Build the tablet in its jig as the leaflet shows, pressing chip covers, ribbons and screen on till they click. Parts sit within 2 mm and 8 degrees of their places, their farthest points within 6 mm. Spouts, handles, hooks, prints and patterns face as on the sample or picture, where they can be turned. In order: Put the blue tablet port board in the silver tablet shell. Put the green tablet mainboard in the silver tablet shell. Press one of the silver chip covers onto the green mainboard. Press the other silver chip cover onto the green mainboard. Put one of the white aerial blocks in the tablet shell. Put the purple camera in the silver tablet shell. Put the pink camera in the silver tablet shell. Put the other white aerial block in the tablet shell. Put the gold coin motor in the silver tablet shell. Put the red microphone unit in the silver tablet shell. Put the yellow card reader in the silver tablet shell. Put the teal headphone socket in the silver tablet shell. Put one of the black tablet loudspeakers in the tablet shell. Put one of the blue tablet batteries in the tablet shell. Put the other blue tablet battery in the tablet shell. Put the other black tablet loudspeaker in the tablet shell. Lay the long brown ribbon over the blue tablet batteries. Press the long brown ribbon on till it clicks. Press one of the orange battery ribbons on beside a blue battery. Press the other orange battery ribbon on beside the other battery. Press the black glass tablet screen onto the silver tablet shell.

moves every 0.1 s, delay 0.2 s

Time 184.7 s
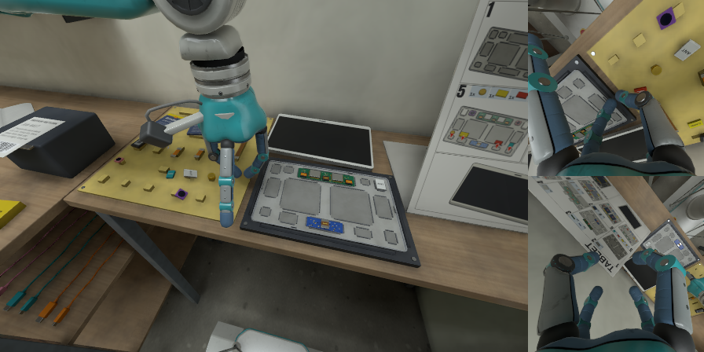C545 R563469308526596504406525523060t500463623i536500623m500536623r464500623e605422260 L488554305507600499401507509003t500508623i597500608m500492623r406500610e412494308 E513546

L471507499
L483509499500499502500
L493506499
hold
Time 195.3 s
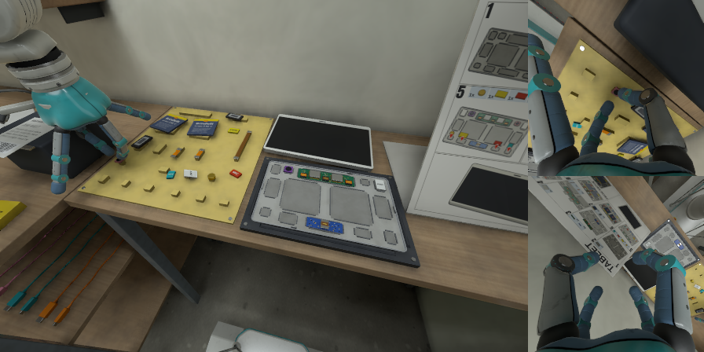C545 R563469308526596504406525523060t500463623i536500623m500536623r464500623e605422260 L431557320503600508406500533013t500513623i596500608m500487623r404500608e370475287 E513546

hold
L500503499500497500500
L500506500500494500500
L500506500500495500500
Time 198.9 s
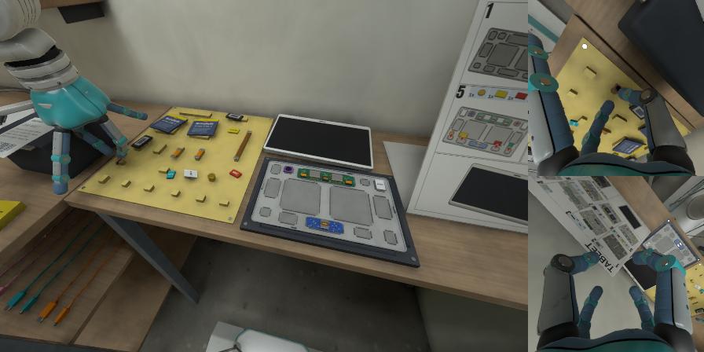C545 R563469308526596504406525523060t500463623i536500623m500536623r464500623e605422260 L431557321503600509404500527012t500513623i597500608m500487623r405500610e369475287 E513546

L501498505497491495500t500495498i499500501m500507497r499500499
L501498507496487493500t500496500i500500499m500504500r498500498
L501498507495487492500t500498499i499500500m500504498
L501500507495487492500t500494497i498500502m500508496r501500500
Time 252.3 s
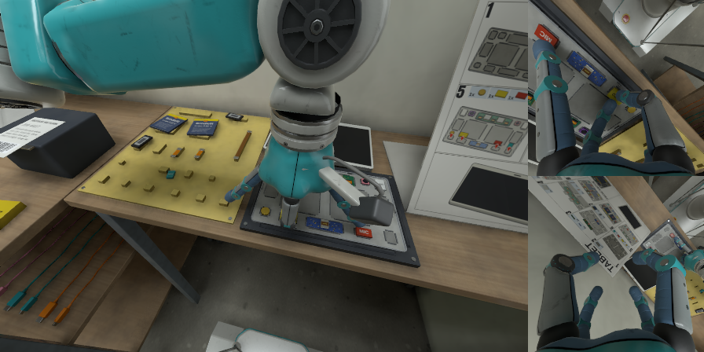C545 R563469308526596504406525523060t500463623i536500623m500536623r464500623e605422260 L508558290501600501476501403004t500509622i590500614m500492622r412500615e437512300 E513546

L500501499
L500500500
hold
hold
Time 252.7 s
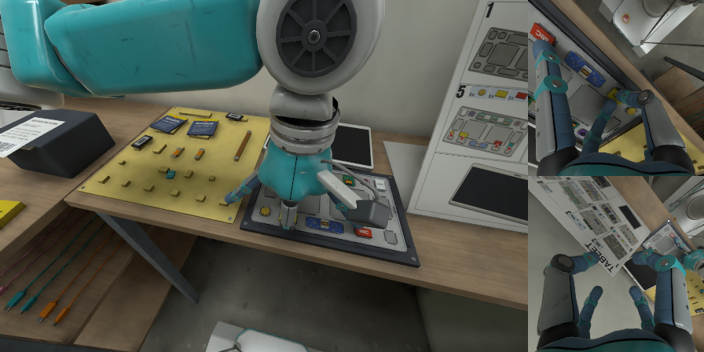C545 R563469308526596504406525523060t500463623i536500623m500536623r464500623e605422260 L508560290501600500476501403004t500509622i590500614m500492622r412500615e436512300 E513546

Li503500497
Lm500499500
Lt500502501i506500495m500497501
Lt500504501i506500495m500495501r491500493
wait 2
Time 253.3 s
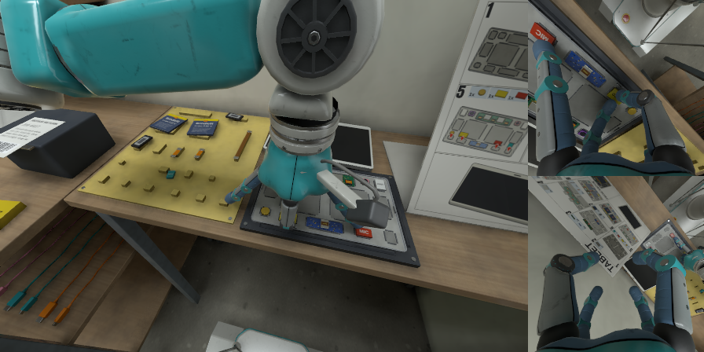C545 R563469308526596504406525523060t500463623i536500623m500536623r464500623e605422260 L508560290501600500476501403005t500509622i590500614m500491622r412500615e436512300 E513546

Li502500498r497500497
Lr497500497
hold
hold
L497491500500499500500
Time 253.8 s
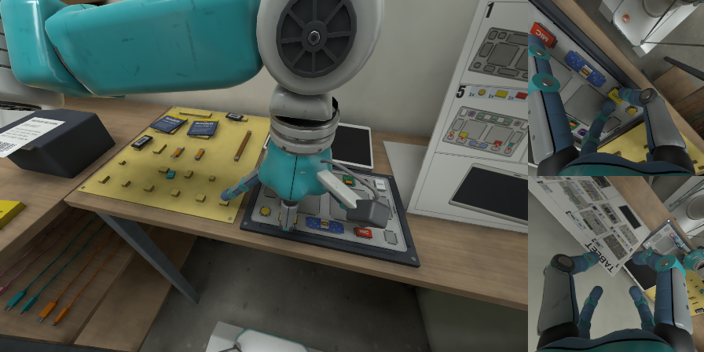C545 R563469308526596504406525523060t500463623i536500623m500536623r464500623e605422260 L508560290501600500476501403013t500513623i596500609m500487623r407500611e436512300 E513546

L491484503500498500500t500502500m500498500
L478485509500496500500e478492507
L465491515500495500500
L458496518500494500500
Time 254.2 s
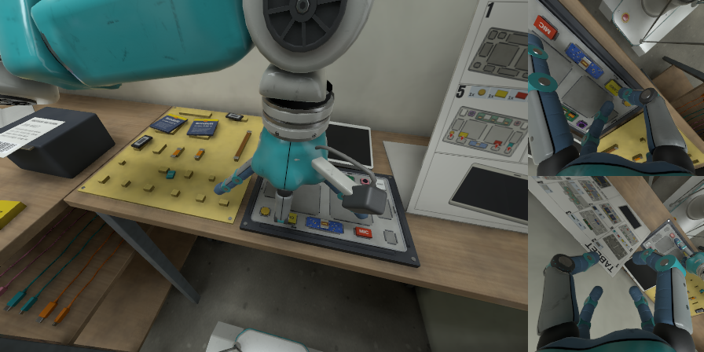C545 R563469308526596504406525523060t500463623i536500623m500536623r464500623e605422260 L505556291501600500478501402014t500514623i596500608m500486623r406500611e435511301 E513546

L455498519500493500500
L454498520500493500500
L455498520500494500500
L455499520500494501500
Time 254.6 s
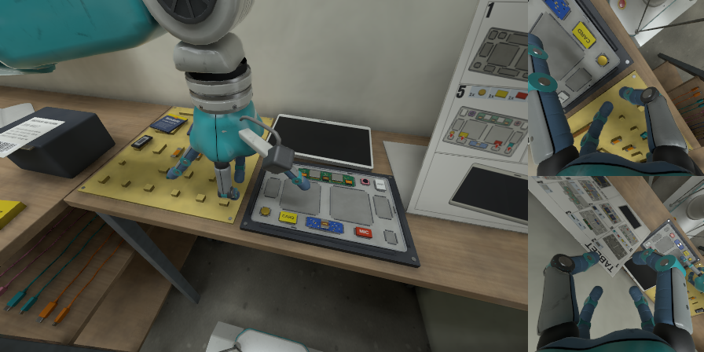C545 R563469308526596504406525523060t500463623i536500623m500536623r464500623e605422260 L487554299501600501488501401017t500515623i596500608m500485623r406500610e417509302 E513546

L455500519500494501500
L457501518500494500500
L462504517500494500500
L474508511500496501500
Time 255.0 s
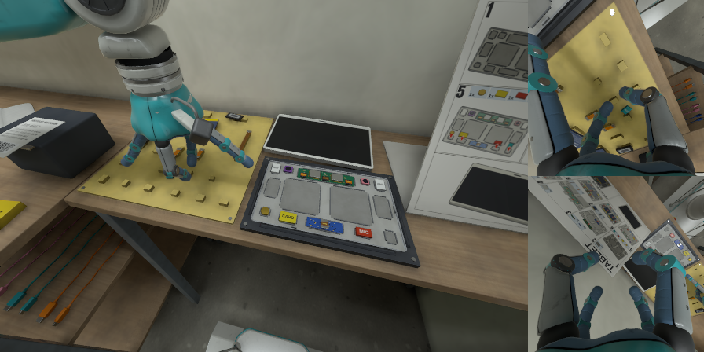C545 R563469308526596504406525523060t500463623i536500623m500536623r464500623e605422260 L467554308501600500497500400017t500515623i596500608m500485623r406500610e397504298 E513546

L486511506500498501500
L495507502
L498502500
Le500497501
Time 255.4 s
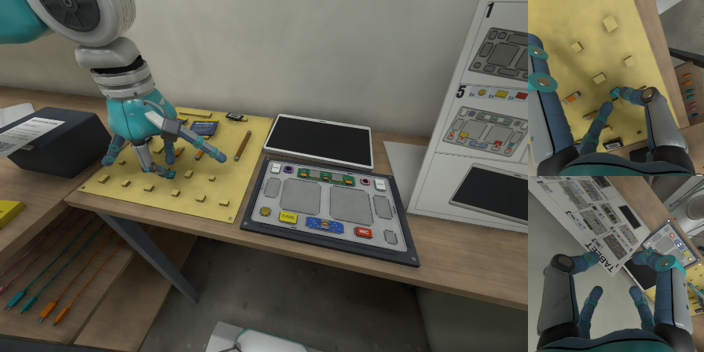C545 R563469308526596504406525523060t500463623i536500623m500536623r464500623e605422260 L457558313500600500502500400017t500515623i596500608m500485623r406500610e387502293 E513546

hold
hold
L501503499
L501506499
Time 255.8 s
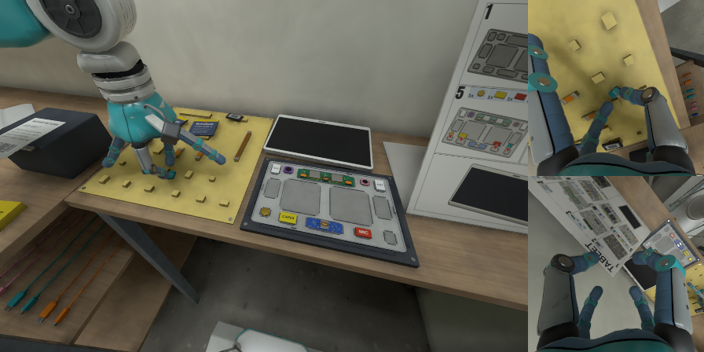C545 R563470308526596504406525523060t500463623i536500623m500536623r464500623e605422260 L457559313500600500502500400017t500515623i596500608m500485623r406500610e387502293 E513546

L500505499
L500503499
hold
hold
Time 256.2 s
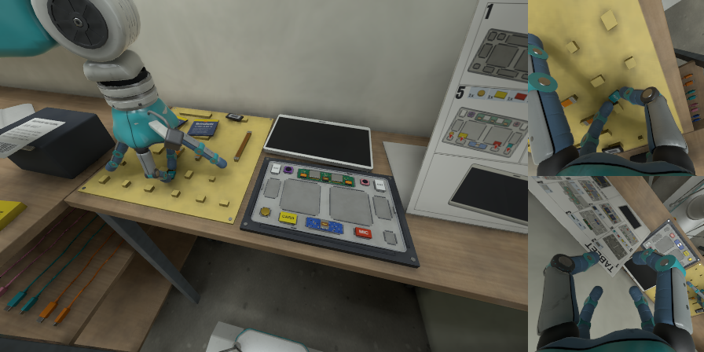C545 R563470308526596504406525523060t500463623i536500623m500536623r464500623e605422260 L457561313500600500502500400016t500515623i596500608m500485623r406500610e387503293 E513546

L499499500t500495500m500503501r498500498
Lm500504500
Lt500495500m500505500
Lt500499499m500502499
Lt500496498i498500502m500506497r498500499
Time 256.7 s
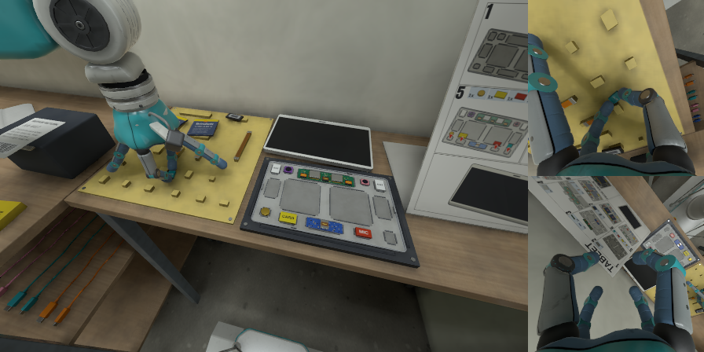C545 R563470308526596504406525523060t500463623i536500623m500536623r464500623e605422260 L457562313500600500502500400012t500512624i596500608m500487624r406500611e387503292 E513546

Li495500504r501500500
Lr501500501
Li496500504r503500503
Li495500504r505500504
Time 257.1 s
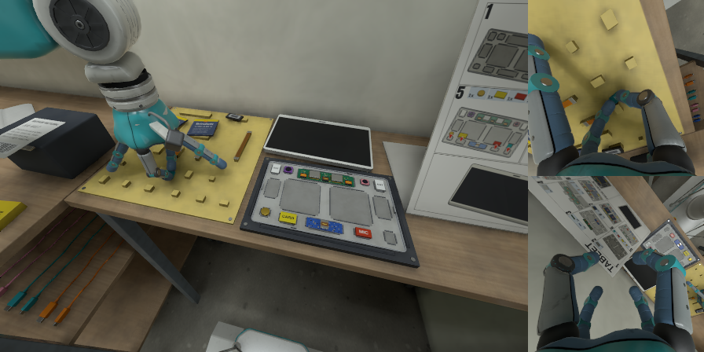C545 R563470308526596504406525523060t500463623i536500623m500536623r464500623e605422260 L457562313500600500502500400006t500509622i595500610m500490622r406500611e387503292 E513546

Lr503500502
hold
Li499500501r502500501
hold
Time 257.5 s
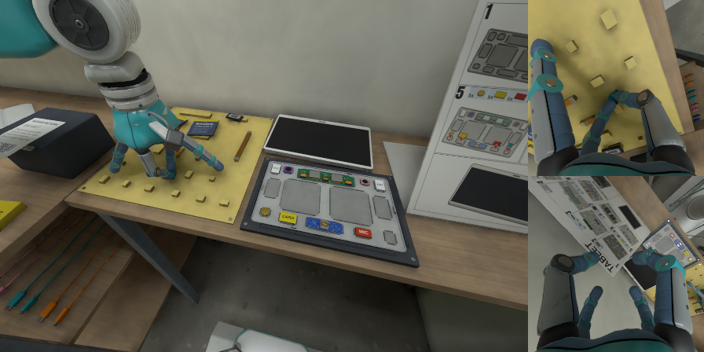C545 R563470308526596504406525523060t500463623i536500623m500536623r464500623e605422260 L457561313500600500502500400005t500508622i589500614m500490622r411500614e387503293 E513546

L500498499
L500491499i502500498r502500501
L501484499500502499500
L505483498500508499500
L509486496501514500500
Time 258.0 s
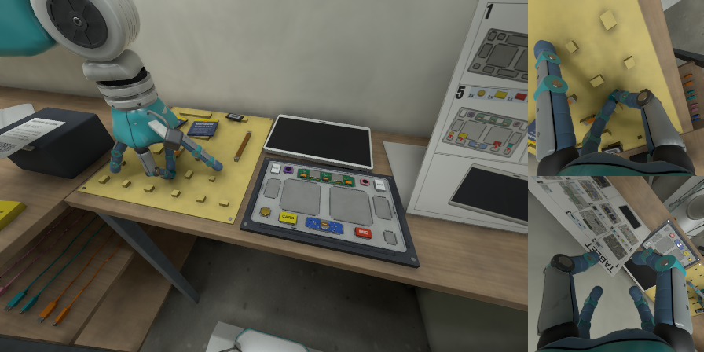C545 R563470308526596504406525523060t500463623i536500623m500536623r464500623e605422260 L457560313500600500502500400005t500509622i589500615m500490622r413500615e387502293 E513546

L514490494500517500500
L515494494500518500500
L516497494500518500500
L516497493500518500500
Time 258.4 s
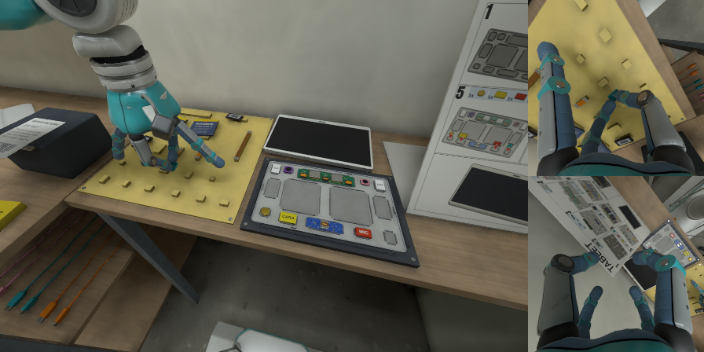C545 R563470308526596504406525523060t500463623i536500623m500536623r464500623e605422260 L461555311501600500484500401005t500509622i587500616m500490622r414500616e389500296 E513546

L516497494500518500500
L516498494500518500500
L516499493500518500500
L516499493500518500500
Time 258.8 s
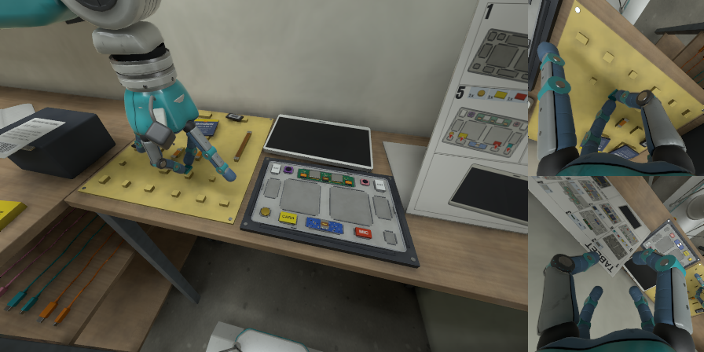C545 R563470308526596504406525523060t500463623i536500623m500536623r464500623e605422260 L468554309500600500458500409005t500509622i587500616m500490622r414500616e395500299 E513546

L516498494501518500500
L516499494500518500500
L516499494500518500500
L516499493500518500500
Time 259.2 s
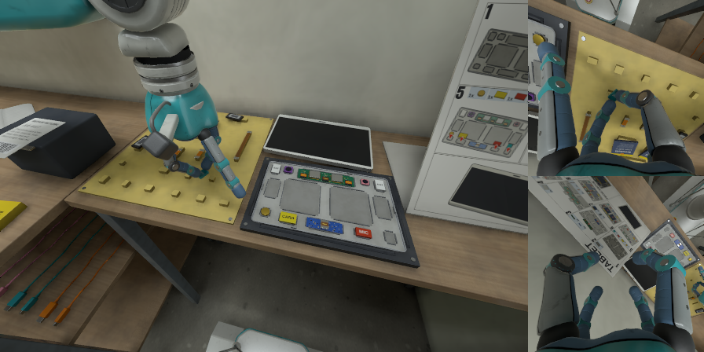C545 R563470308526596504406525523060t500463623i536500623m500536623r464500623e605422260 L475554306500600501434501425005t500509622i587500616m500490622r414500616e402500302 E513546

L516498493500517500500
L516498493500518500500
L516498494500518500500
L515499493500518500500
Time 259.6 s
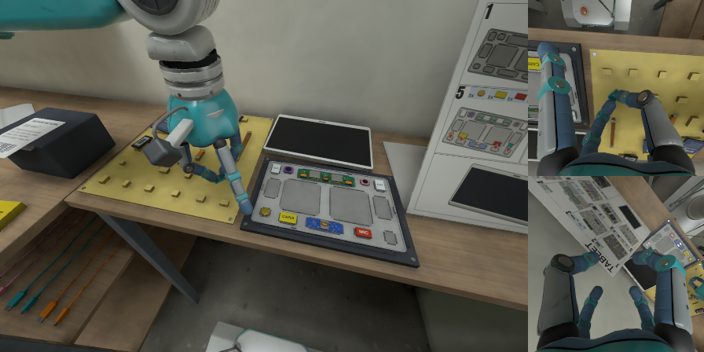C545 R563470308526596504406525523060t500463623i536500623m500536623r464500623e605422260 L482554304500600500416500445005t500509622i587500616m500490622r414500616e410500305 E513546

L516499493500518500500
L516499494500518500500
L516498494500518500500
L516498493500518499500
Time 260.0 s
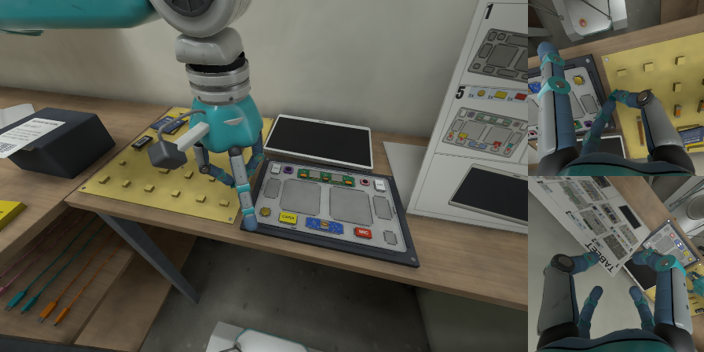C545 R563470308526596504406525523060t500463623i536500623m500536623r464500623e605422260 L489554301500600500404500471005t500509622i587500616m500490622r414500616e417499307 E513546

L516499493500518499500
L516499493500517500500
L516498493500518500500
L516498494501518500500
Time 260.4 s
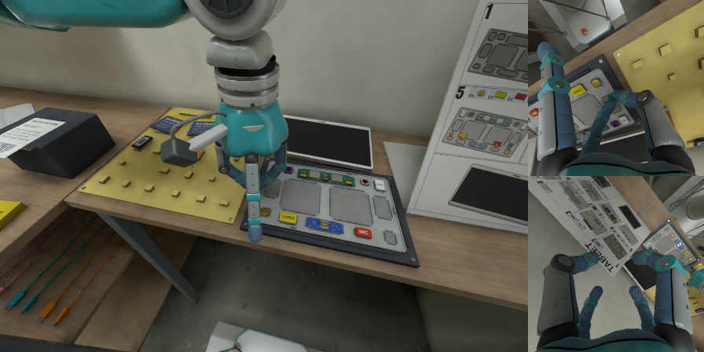C545 R563470308526596504406525523060t500463623i536500623m500536623r464500623e605422260 L496554299500600500400500498005t500509622i587500616m500490622r414500616e424498308 E513546

L516499494501518500500
L516499494500518500500
L516499493500518500500
L516498493500518500500
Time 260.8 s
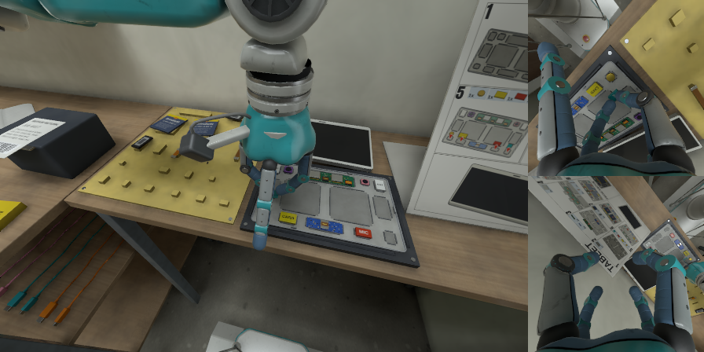C545 R563470308526596504406525523060t500463623i536500623m500536623r464500623e605422260 L503554296500600501403500526005t500509622i587500616m500490622r414500616e432497309 E513546

L516498493500518500500
L515499494500517500500
L516499494500518500500
L516499493500518500500
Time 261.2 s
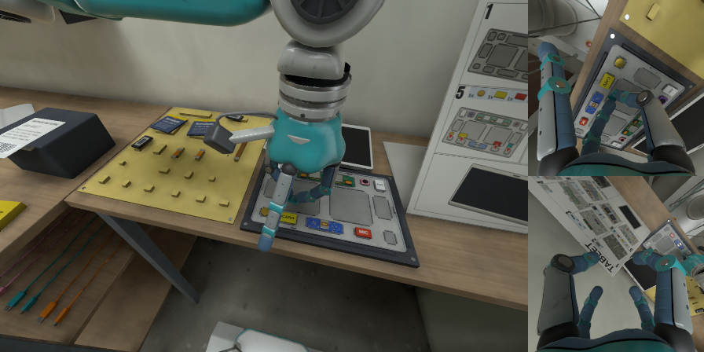C545 R563470308526596504406525523060t500463623i536500623m500536623r464500623e605422260 L510554294500600500414500551005t500509622i587500616m500490622r414500616e440495309 E513546

L516498493500518500500
L516498493500518500500
L516499493500518499500
L516499494500518499500
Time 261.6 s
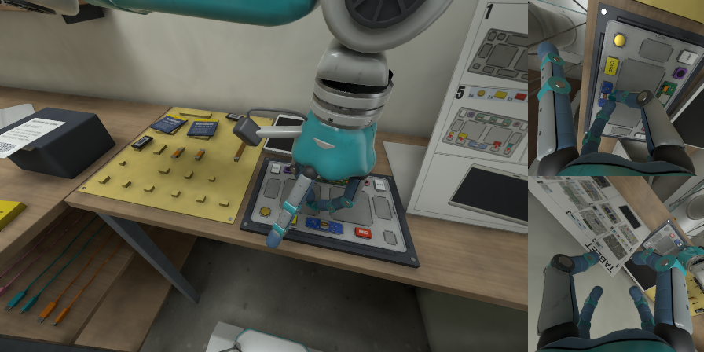C545 R563470308526596504406525523060t500463623i536500623m500536623r464500623e605422260 L518554291500600500431500573005t500509622i587500616m500490622r414500616e448493308 E513546

L516499494500518500500
L516498493500518500500
L516498493501518500500
L516499494501518500500
